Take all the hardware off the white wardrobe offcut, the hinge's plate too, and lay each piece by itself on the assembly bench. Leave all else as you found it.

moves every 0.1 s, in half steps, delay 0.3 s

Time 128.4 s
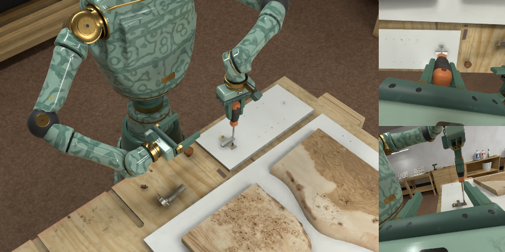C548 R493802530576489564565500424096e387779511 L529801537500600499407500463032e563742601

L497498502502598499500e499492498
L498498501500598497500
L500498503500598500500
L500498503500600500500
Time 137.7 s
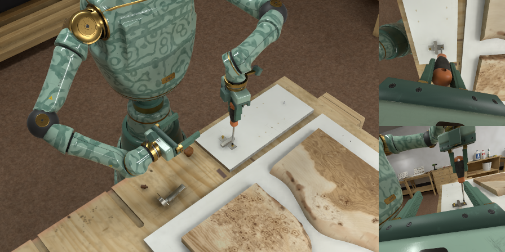C548 R493802530576489564565500424096e387780511 L529802537501600501546500411032e562752601

hold
hold
L499506498498498501500
hold
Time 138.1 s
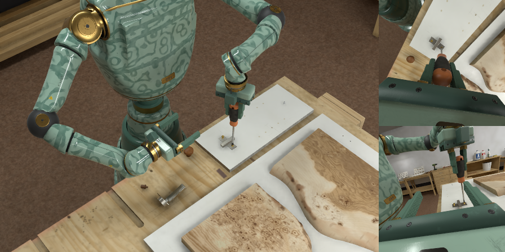C548 R493802530576489564565500424096e387780511 L529802538501600501591499458032e561756601

L500498500
L500490500498506501500
L499490498500542500500
L500494500500580500500
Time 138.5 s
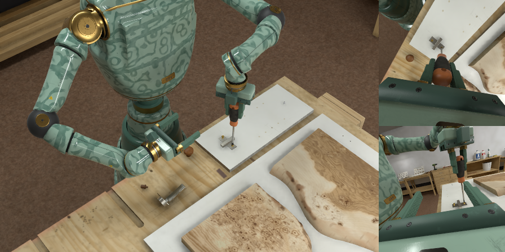C548 R493802530576489564565500424096e387780511 L529802538501600501591499459032e561756600

L500496500500596500500
L502498499500598500500
L500498500502598499500
L500498500502600499500
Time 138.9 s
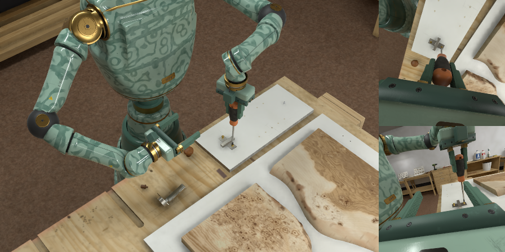C548 R493802530576489564565500424096e387780511 L529801537501600501574500432032e562753601

L500498500500600500500
L500498500500602500500e502486503
L500498500499602498500
L498500501499600498500
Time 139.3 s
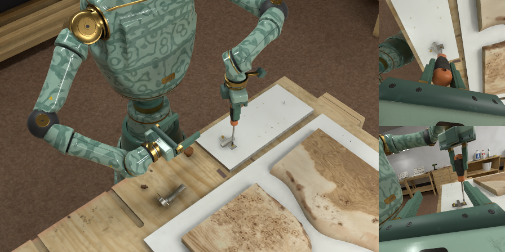C548 R493802530576489564565500424096e387780511 L529801537501600500507500400032e563748601

L497498500500600500500
L497498500502598499500
L498498501502598499500
L498498501500600500500
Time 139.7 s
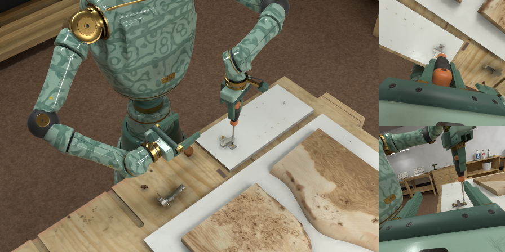C548 R493802530576489564565500424096e387779511 L529801537501600499435499424032e563744601

L498498501500600500500
L500498503502600499500
L498498501502600499500
L498498501500600500500
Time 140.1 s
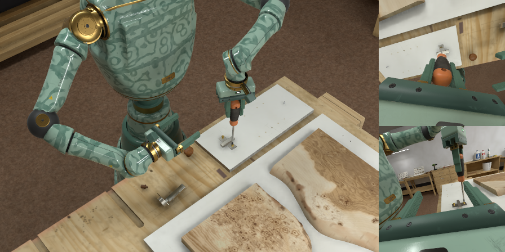C548 R493802530576489564565500424096e387779511 L529801537500600499401500490032e563739601

L498498504500600500500e500494500
L500498503500600500500
L500498503502598499500
L500498503502600499500
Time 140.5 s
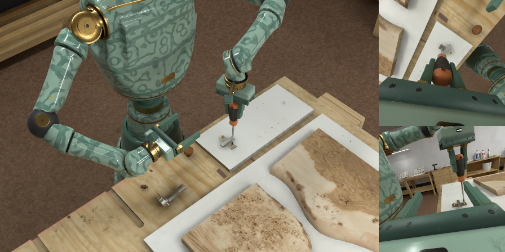C548 R493802530576489564565500424096e387779511 L528801537499600499421500561032e562736601

L498498501500600500500
L500500503500596500500
L501506502502572499500
L501512502502540499500
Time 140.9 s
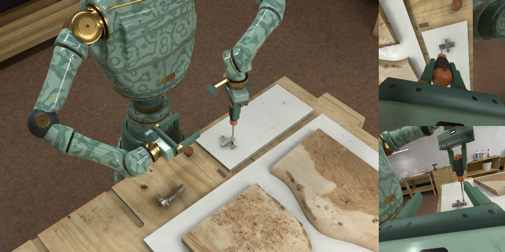C548 R493802530576489564565500424096e387779511 L528801538499600500486500599032e562733601

L500510500500480500500
L498504501498424501500
L500504500498400501500
L500504500498394501500
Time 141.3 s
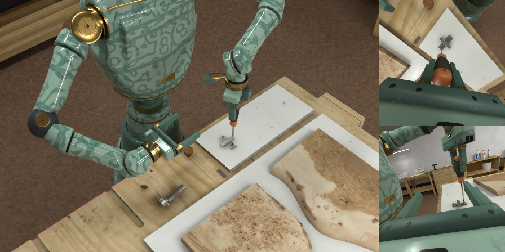C548 R493802530576489564565500424096e387779511 L528802538499600501539500592032e561732600

L500504500498394501500
L500504500498394501500e506528501
L502504499500394503500
L502504499498394504500
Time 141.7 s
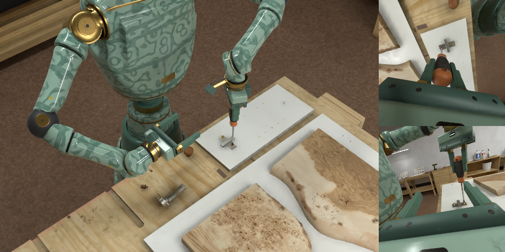C548 R493802530576489564565500424096e387780511 L528802538499600500474500597032e562734601

L500504500498394501500
L500504500498396501500
L500504500498394501500
L500506500498394501500
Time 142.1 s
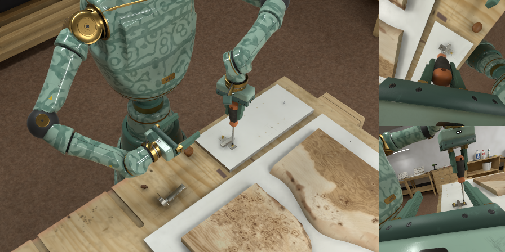C548 R493802530576489564565500424096e387780511 L529802537499600500413500550032e563738601

L500506500498394501500
L502506499497396502500
L502506499497394502500
L500506500497394502500
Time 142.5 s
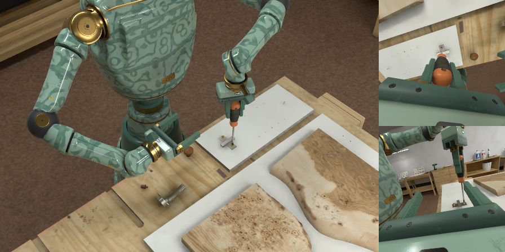C548 R493802530576489564565500424096e387780511 L529802537501600499404500473032e563741601

L500506500498394501500
L500506500497394502500
L501506502497394502500e500536503
L501506502497394502500
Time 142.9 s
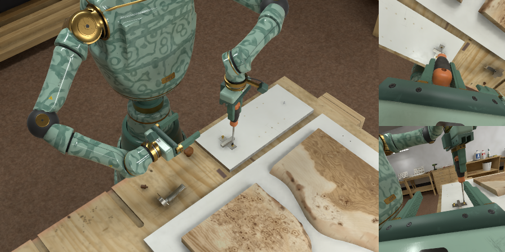C548 R493802530576489564565500424096e387780511 L529802537501600500451500413032e563745601

L500506500497394502500
L498506501498394501500
L497506500498394501500
L498506501497400502500
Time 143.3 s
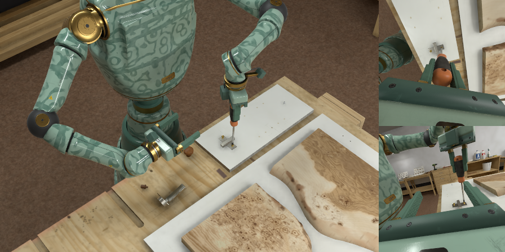C548 R493802530576489564565500424096e387779511 L529801538501600500528500404032e562750601

L500506500497438502500
hold
hold
hold
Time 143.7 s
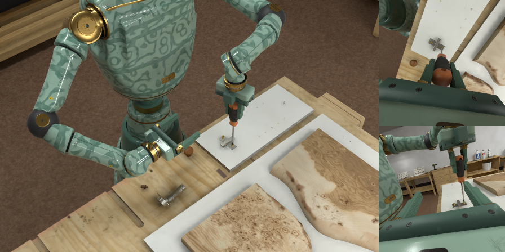C548 R493802530576489564565500424096e387779511 L529801538502600501582499443032e561755600

L500498500
L500492500498504501500
L500490500500540500500
L500492500500580500500
L500496500500596500500
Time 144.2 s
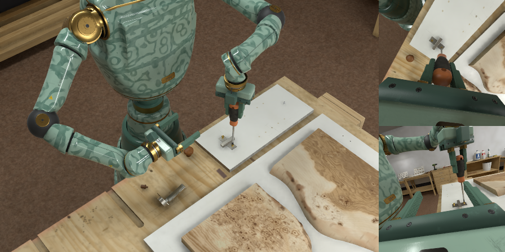C548 R493802530576489564565500424096e387779511 L529801538501600501591499458032e561756600

L502498499500598500500
L500500500502600499500e503484500
L500498500502600499500
L499498498500600500500
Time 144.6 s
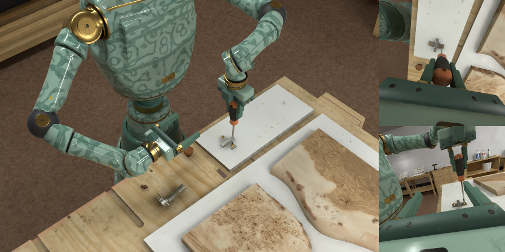C548 R493802530576489564565500424096e387779511 L529800537501600500560499420032e562751601

L500498500500600500500
L498498501500600500500
L498498501500600500500
L500498500500600497500
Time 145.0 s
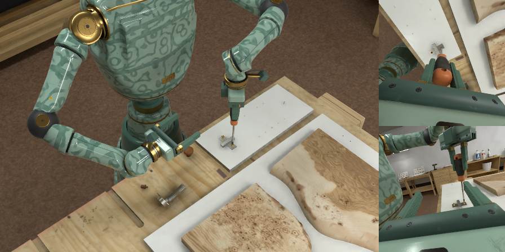C548 R493802530576489564565500424096e387780511 L529800537501600500487500401032e563747601

L498498501500600497500
L497498500500600500500
L498498501500600500500
L498498501500600500500
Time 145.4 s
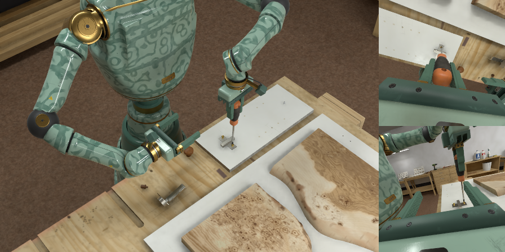C548 R493802530576489564565500424096e387780511 L529800537501600499422500438032e563742601

L498498501502600499500
L498498501502598499500
L498498504500598500500e500494500
L500498503500598500500
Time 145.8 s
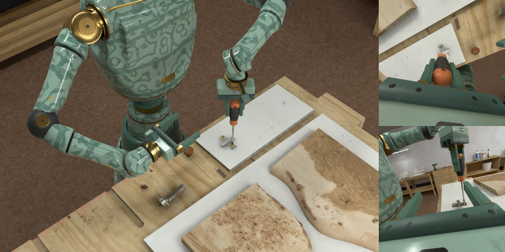C548 R493802530576489564565500424096e387780511 L529800537500600498400500500032e563738601

L500498503502600499500
L498498501502600499500
L498498501502600499500
L500498503500602500500
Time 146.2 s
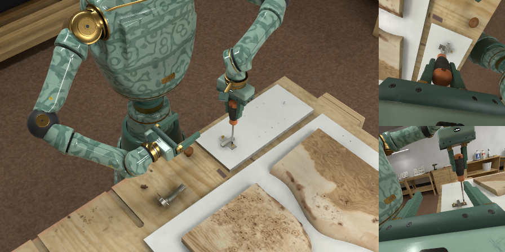C548 R493802530576489564565500424096e387780511 L528800537499600499434500575032e563736601

L501500504500596500500
L501506502500574500500
L500514500502540499500
L498510501500480500500
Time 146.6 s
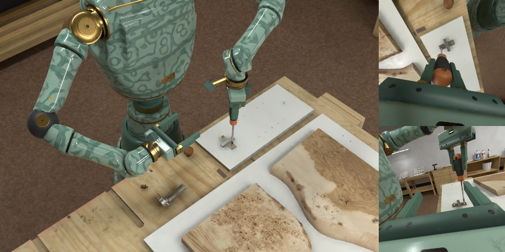C548 R493802530576489564565500424096e387780511 L528800538499600500505500600032e562732601

L498504501498424501500
L500504500498400501500
L499504498500394503500
L500506500498392501500e507526502
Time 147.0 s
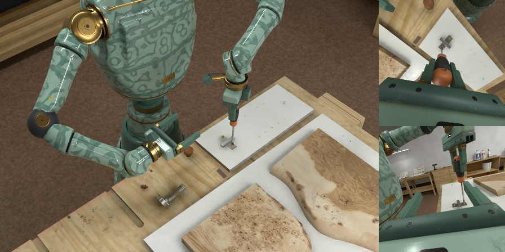C548 R493802530576489564565500424096e387780511 L528802538499600501531499595032e561732600

L500506500498394501500
L502506499497396502500
L502506499498394504500
L500506500498394501500
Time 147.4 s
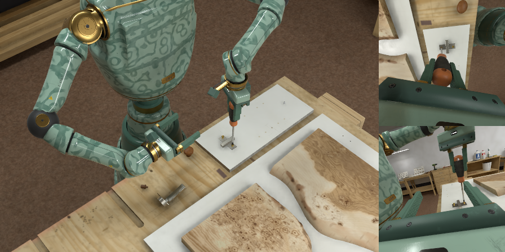C548 R493802530576489564565500424096e387780511 L528801537500600500455500589032e562735601

L500506500498394501500
L500506500498396501500
L502506499497394502500
L502506499497394502500
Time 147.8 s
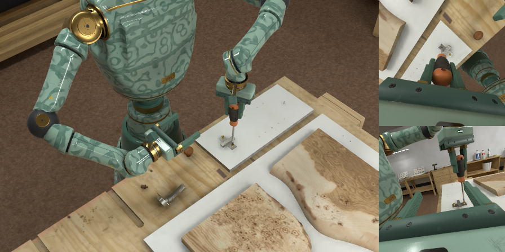C548 R493802530576489564565500424096e387780511 L529801537500600499405500532032e563738601

L502506499497394502500
L502506499497394502500e502532503
L500506500497394502500
L500506500497394502500
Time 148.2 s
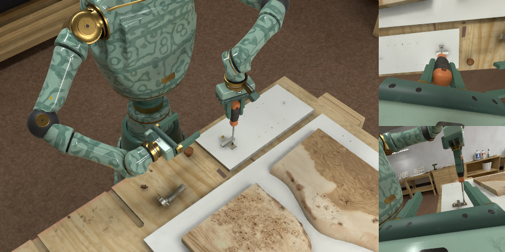C548 R493802530576489564565500424096e387780511 L529801537501600499407500464032e563741601

L500506500497392502500
L500506500498394501500
L500506500498394501500
L501506502497394502500
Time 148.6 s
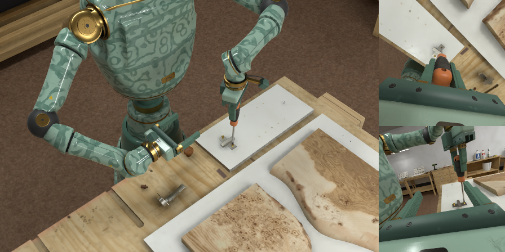C548 R493802530576489564565500424096e387779511 L529801537502600500469500405032e563746601

L500506503497394502500
L498506501497392502500
L498506501498402501500e494536499
L500506500498438501500
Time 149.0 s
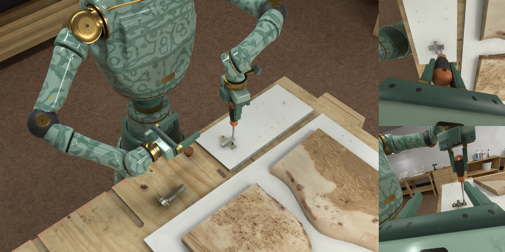C548 R493802530576489564565500424096e387779511 L529801537502600501546500411032e562751601

L500506500500476503500
hold
L500506500498498501500
hold
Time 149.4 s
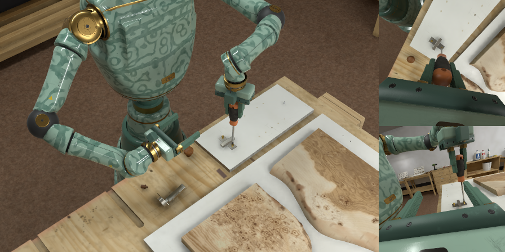C548 R493803530576489564565500424096e387780511 L529801538502600501590499457032e561756600

hold
L500498500
L500490500498506501500
L500490500500542500500
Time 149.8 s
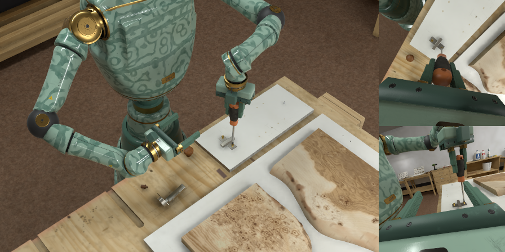C548 R493802530576489564565500424096e387780511 L529801538501600501591499459032e561756600

L500494500500580500500
L500498500500596500500
L502498499500598500500
L500498500502598499500
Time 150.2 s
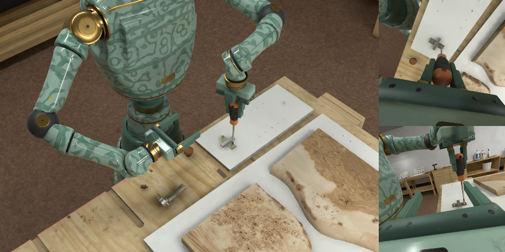C548 R493802530576489564565500424096e387780511 L529800538501600501580500439032e562754600

L500498500502600499500
L500498500500602500500
L500498500500600500500
L498498501499600498500
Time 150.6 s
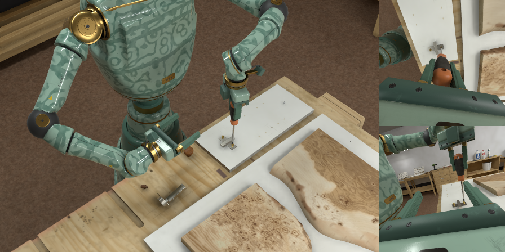C548 R493802530576489564565500424096e387780511 L529800537501600500517500401032e562749601

L497498500499600498500
L500498500502600499500
L500496500502600499500e499490498
L498498501500600500500
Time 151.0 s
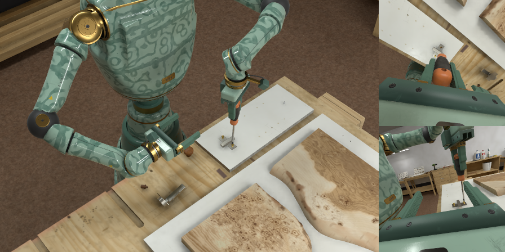C548 R493802530576489564565500424096e387780511 L529800537501600499451499413032e563744601

L498500501500600500500
L498498501500600500500
L497498500500600500500
L498498501502600499500
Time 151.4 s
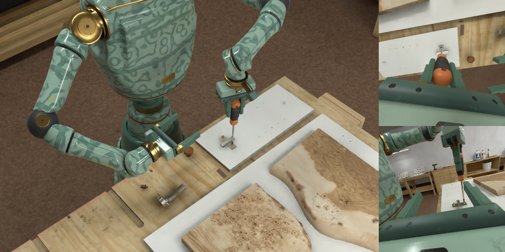C548 R493803530576489564565500424096e387780511 L529800537500600498402500480032e563741601

L500498503502600499500
L498498504500600500500
L498498504500600500500
L498498501499600498500
